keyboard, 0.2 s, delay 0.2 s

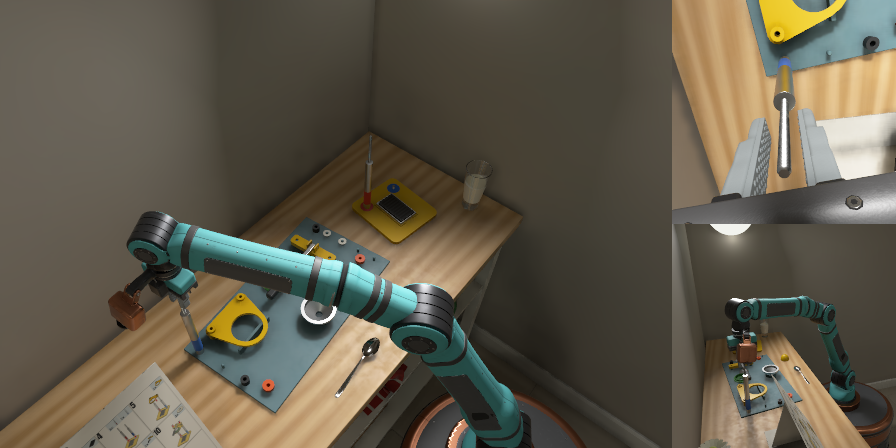R -355 1090 680, 0 100 0, 83 0 -56, 23. Base. Camera 1347, 0 77 64, 100 0 0

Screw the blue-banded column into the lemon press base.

> f1 x23
